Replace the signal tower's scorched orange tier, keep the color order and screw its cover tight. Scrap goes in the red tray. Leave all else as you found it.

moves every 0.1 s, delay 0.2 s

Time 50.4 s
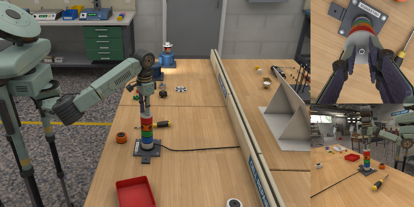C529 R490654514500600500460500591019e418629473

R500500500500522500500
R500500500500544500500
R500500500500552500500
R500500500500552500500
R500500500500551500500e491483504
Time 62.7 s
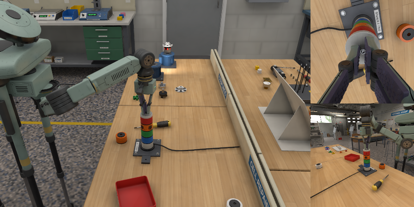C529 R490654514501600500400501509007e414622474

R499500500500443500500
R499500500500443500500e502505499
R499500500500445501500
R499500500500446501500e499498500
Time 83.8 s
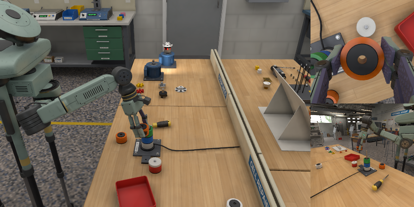C529 R487663479530594486456501410054e387634457

R495522452499510500500
R494522452500509500500
R494522452500509500500
R494522453499509499500
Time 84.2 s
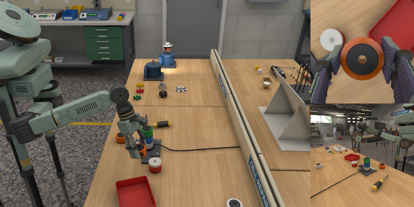C529 R484673458527594481443500418054e381639455

R495521456499509499500
R496517462499508499500
R497512473499506500500
R498507484
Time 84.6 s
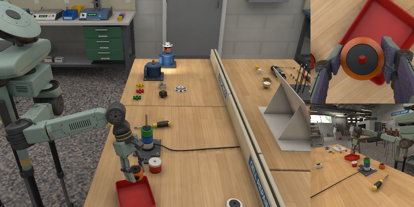C529 R482683438525594478433500426054e378644453

R499503493
hold
hold
hold
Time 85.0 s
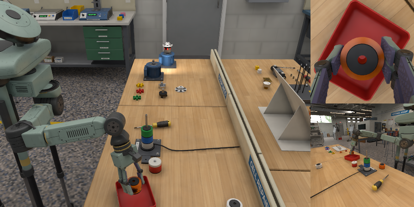C529 R481685432524594476430500429054e377645453

R500513501
R500527500
R501532500
R500529500
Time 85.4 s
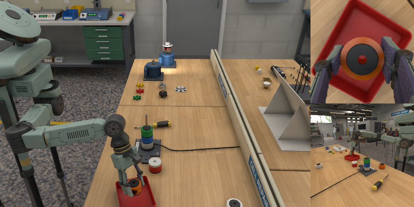C529 R481691432524594476430500429054e377648453

R500523501
R500515500
R499507500
R499502500
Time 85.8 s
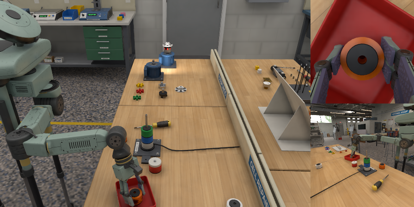C529 R481701432524594476430500429054e376653452

hold
hold
R500501500500500500517
hold
hold
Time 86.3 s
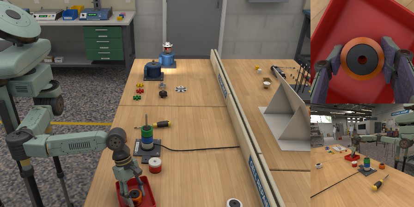C529 R481702432524594476430500429055e376653452

hold
hold
hold
R499493501500500500514
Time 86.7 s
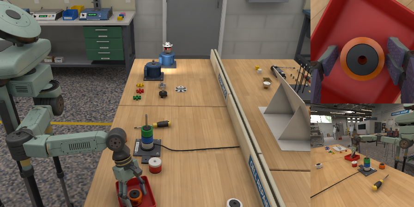C529 R481702432524594476430500429072e376653452

R495480505
R491469511
R488463517500499500500
R488470527501496501500
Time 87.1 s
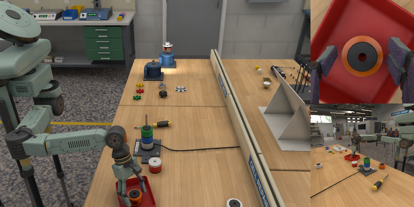C529 R479696433524594476430500429082e374649452

R487484539501493502500e492493501
R488494548501491503500
R488498550501491503500
R487499549501491503500
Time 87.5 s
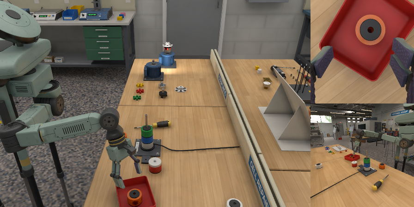C529 R474686447525594478436499424086e370645453

R488499550502490503500
R488499550502490502500
R488499551502490502500
R487499551502490502500
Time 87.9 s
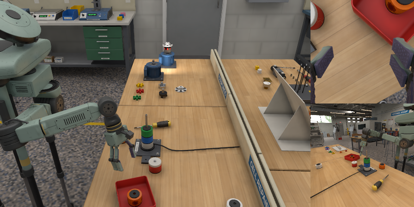C529 R469685469524595483447498415086e369643453

R488499549501490502500
R489499550501490502500
R488499551502490502500
R488501551502490502500e519499501
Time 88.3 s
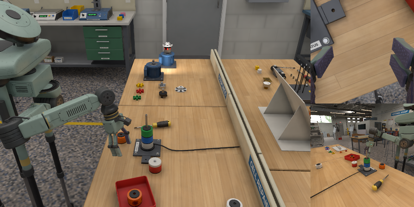C529 R463684491524596487460498408086e372640454

R488502550502490502500
R488504549502490502500
R488507547502491501500
R490507541502492501500
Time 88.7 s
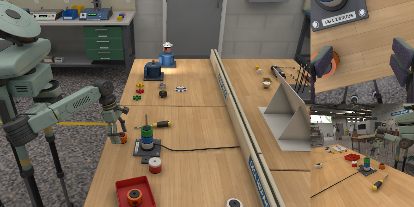C529 R458685513523597492474498403086e381638455

R492507533501493501500
R495505521501495500500
R497502510
hold
